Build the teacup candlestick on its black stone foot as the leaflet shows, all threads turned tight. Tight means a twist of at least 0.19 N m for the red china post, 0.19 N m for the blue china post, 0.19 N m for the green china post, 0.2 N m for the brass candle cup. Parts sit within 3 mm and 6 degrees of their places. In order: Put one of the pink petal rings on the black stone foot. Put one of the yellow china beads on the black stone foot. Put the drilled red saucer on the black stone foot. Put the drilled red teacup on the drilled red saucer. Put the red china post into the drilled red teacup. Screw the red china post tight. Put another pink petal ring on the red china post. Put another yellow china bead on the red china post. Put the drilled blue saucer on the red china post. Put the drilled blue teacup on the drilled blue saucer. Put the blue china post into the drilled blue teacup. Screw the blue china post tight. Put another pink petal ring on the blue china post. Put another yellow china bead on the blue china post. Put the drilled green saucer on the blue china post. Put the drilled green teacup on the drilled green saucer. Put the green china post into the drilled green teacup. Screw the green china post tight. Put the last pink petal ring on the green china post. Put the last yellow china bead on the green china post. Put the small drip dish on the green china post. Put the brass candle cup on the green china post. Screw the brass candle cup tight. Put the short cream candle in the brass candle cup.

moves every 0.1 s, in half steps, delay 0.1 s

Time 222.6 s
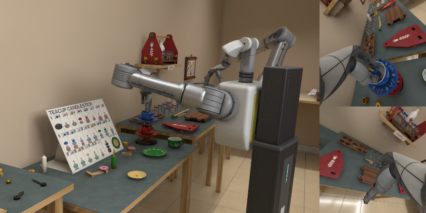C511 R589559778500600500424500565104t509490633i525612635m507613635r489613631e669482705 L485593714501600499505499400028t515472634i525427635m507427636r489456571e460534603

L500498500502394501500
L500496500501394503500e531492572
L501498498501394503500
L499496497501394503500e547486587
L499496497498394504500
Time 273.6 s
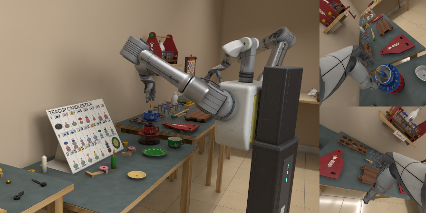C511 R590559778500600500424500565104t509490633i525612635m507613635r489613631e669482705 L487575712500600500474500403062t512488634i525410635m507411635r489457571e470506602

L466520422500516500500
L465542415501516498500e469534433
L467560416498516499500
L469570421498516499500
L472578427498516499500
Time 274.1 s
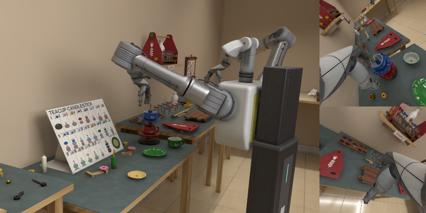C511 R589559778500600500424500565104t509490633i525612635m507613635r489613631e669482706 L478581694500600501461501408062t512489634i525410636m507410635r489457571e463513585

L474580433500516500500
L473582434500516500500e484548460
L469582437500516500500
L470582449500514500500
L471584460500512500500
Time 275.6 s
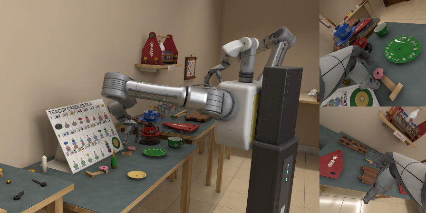C511 R589559778500600500424500565104t509490633i525612635m507613635r489613631e669482706 L466629670500600500438500421062t512489634i525410636m507410635r489457571e454542573

L501502498t501496500i500503500m500503500
L501510498t501494500i500505500m500505500
L501518498m500505500
L501522498t501496500i500505500m500505500
L501524498t501496500i500505500m500505500
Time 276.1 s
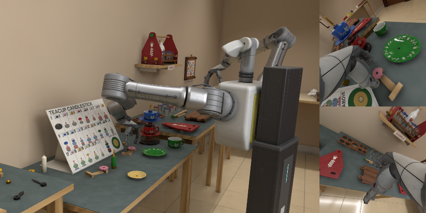C511 R589559778500600500424500565104t509490633i525612635m507613635r489613631e669482706 L466631670500600500438500422053t513484634i525414636m507414635r489457571e454543573

L501522498i500505500m500505500
L501518498t501496500i500505500m500505500
L501508498502498501500t501496500i500505500m500505500
Li500505500m500505500
Lt501496500i500505500m500505500
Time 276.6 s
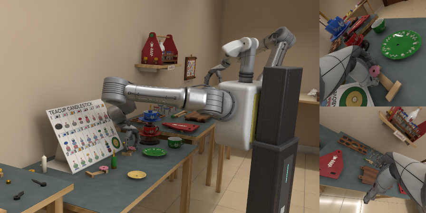C511 R589559778500600500424500565104t509490633i525612635m507613635r489613631e669482706 L466636670500600500438500422040t514479634i525422636m507422635r489457571e454546574

Li500506500m500505500
Lt500501500i500506500m500500499
Lt500497499i500502499m500502499
Lt501488498i499503498m500505498r500500498
Lt502481496i499505498m500508498r500500497
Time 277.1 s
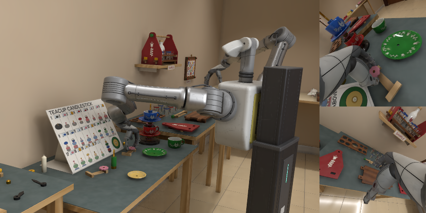C511 R589559778500600500424500565104t509490633i525612635m507613635r489613631e669482706 L466636670500600500438500421036t514479634i526428636m507425635r489457571e454546574

Lt501483497i499507499r500500497
Lt501484497i499508499m499508498r500500497
Lt501484497i499508498m499509497r500500497
Lt501484497r500500497
L501492498t501483496i499508498m500509497r500499497
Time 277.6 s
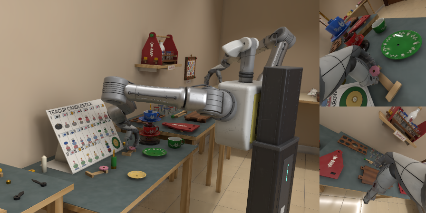C511 R589559778500600500424500565104t509490633i525612635m507613635r489613631e669482706 L466636670500600500438500421033t514476634i526427636m507426635r489457567e454546574

L501474498t501482496r500499497
L504450502t501482496r500499497e503472499
L513424509t501482496i499508498r500499497e504458505
L526408520t501482496e507448508
L538404531t501482496r500499499
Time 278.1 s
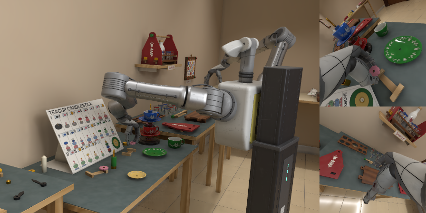C511 R589559778500600500424500565104t509490633i525612635m507613635r489613631e669482706 L467627671500600500438500421033t514476634i526427635m507426635r489455562e454540573

L545406539t501482496r500498499
L543406542498496499500t501482496
L534402542498492499500t501482496e515446532
L524398541500488500500t501482496e517444529
L514396543500484500500t501482496m500509497e518448527
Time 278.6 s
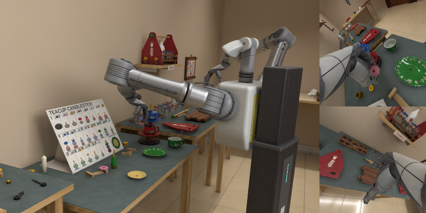C511 R589559778500600500424500565104t509490633i525612635m507613635r489613631e669482706 L477602681500600500441500420033t514476634i526427635m507426635r489453560e457526579

L509400547500484500500t501482496e519450532
L513414558500488500500t501482496e520460548
L523436574500498500500t501482496e519478573
L531462588502510501500t501482496e518500592
L537490591502518501500t501482496e518518601
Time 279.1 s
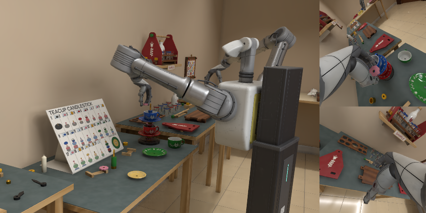C511 R589559778500600500424500565104t509490633i525612635m507613635r489613631e669482706 L481578696500600499449499414033t514476634i526427635m507426635r489453560e463515590

L535506581502518501500t501482496e517528594
L525514556500514500500t501482496e514528570
L514512530502508501500t501482496e508520542
L506508510t501482496e502514519
Lt501482496e501506507
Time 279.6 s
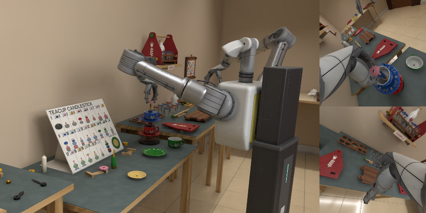C511 R589559778500600500424500565104t509490633i525612635m507613635r489613631e669482705 L488579715500600499438499421033t514476634i526427635m507426635r489453560e467520610

Lt501482496
Lt501482496
Lt501482496
L501502498t501482496
L501506498t501482496
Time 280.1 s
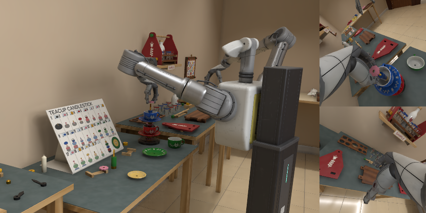C511 R589559778500600500424500565104t509490633i525612635m507613635r489613631e669482705 L489580715499600500438499422033t514476634i526427635m507426635r489453560e467520610

L502508496t501482496
L502508496t501482496
L499506497t501482496
L499506497t501482496
Lt501482496
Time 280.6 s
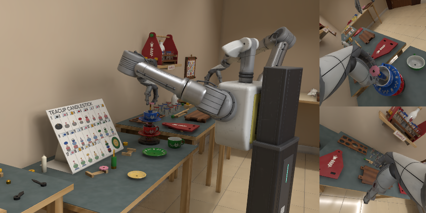C511 R589559778500600500424500565104t509490633i525612635m507613635r489613631e669482705 L489582715499600500438499421033t514476634i526427635m507426635r489453560e466521611

Lt501482496
Lt501482496
Lt501482496
L502502496t501482496
L502512496t501482496
L499522497t501482496
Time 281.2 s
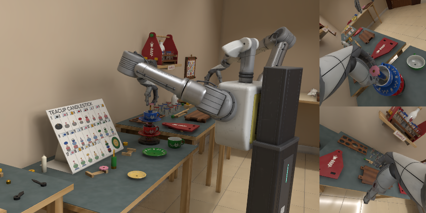C511 R589559778500600500424500565104t509490633i525612635m507613635r489613631e669482705 L489583715499600500438499421033t514476634i526427635m507426635r489453560e466521611

L499528497t501482496
L502530496t501482496e498514508
L502528496t501482496e498512508
L501520498t501482496m499510497e499510506
L499510497t501482496
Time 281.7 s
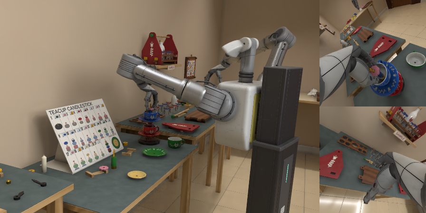C511 R589559778500600500424500565104t509490633i525612635m507613635r489613631e669482705 L489590715499600500438499421033t514476634i526427635m507426635r489453560e465524611

Lt501482496
Lt501482496
Lt501482496
Lt500489498i499505499m500506498
Lt500498500i500501500m500501500
Lt500501500i500499500m500499500
hold
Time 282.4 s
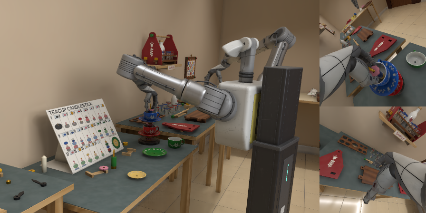C511 R589559778500600500424500565104t509490633i525612635m507613635r489613631e669482705 L489591715499600500438499421034t514477634i526427635m506426635r489453560e465525611

Lt500501500i500499500m500499500
Li500499500m500499500
L502492496t499504500i500496500m500496500
L502476496t499507500i500491500m500492500r500502504
L502456496t499505500r500501505
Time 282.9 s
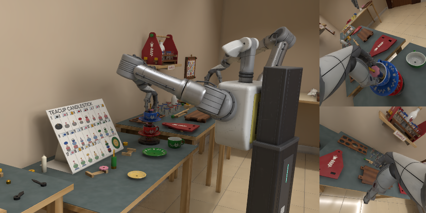C511 R589559778500600500424500565104t509490633i525612635m507613635r489613631e669482705 L489590715499600500438499421041t514480634i526423636m507422635r489453560e465525611

L499438497t500501500i500494500r500501506
L496432494r500501506e508474497
L489440481500496500500r500501505e504472484
L477452466501490498500r500502504e497474467
L460464446501488498500e489480447
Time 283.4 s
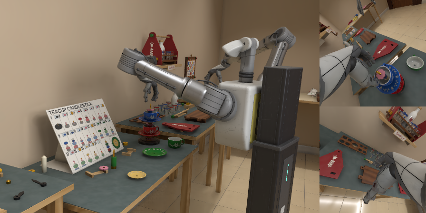C511 R590559778500600500424500565104t509490633i525612635m507613635r489613631e669482705 L487576713499600500440499420050t513483634i526416636m507416635r489455569e466518609

L448482431500486500500
L439512426498480499500r500500501
L436540431498474499500
L431560447500472500500e485514445
L431570464500470500500e489516465
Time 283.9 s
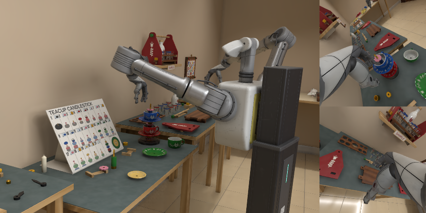C511 R589559778500600500424500565104t509490633i525612635m507613635r489613631e669482705 L472578697500600500455500411050t513483634i526416636m507416635r489457571e462516590

L435574487500470500500e491520491
L445582503500470500500e493524510
L460594509500470500500e495524522
L472602506502470501500
L482606504501472503500
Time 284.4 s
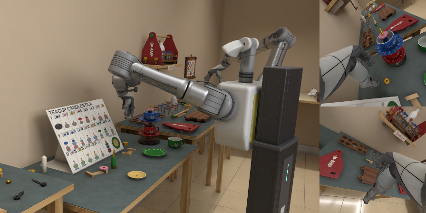C511 R589559778500600500424500565104t509490633i525612635m507613635r489613631e669482706 L457601695501600499481500402050t513483634i526416636m507416635r489456572e460521588

L490606502501474503500
L497602501502476501500
L500590500502480501500
L501566498502484501500
L501540498502490501500
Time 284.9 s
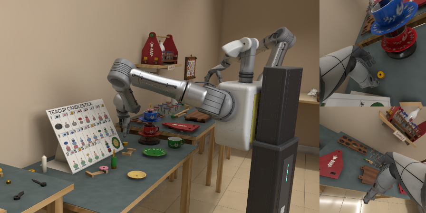C511 R589559778500600500424500565104t509490633i525612635m507613635r489613631e669482705 L455626696501600499503499400050t513483634i526416636m507416635r489456572e458530594

L501518498
hold
hold
hold
L501508498t501497500i500503500m500503500
L501516498t501495500i500505500m500505500
